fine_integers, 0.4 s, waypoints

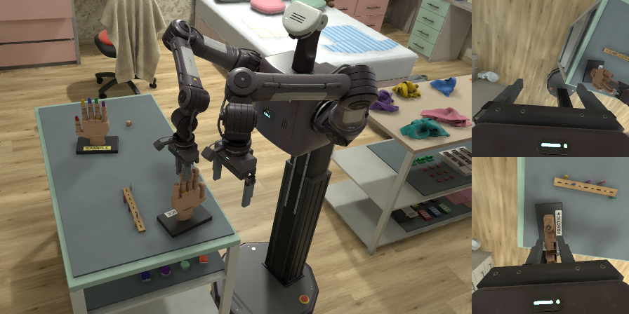R 461 -72 1066, -1 0 -100, 2 -100 0, 31. L 526 246 1266, 0 0 -100, 0 -100 0, 110. Base. Camera 1094 872 1978, -55 -60 -59, -78 61 10
46107,-7169,106633,-31401,-271,99,3111,52639,24566,126600,31410,-11,-34,11000,0,0,0

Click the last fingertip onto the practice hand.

45998,-7224,110078,-31402,-281,74,3578,52608,24557,126640,31411,-10,-29,11000,-2,-3,-5
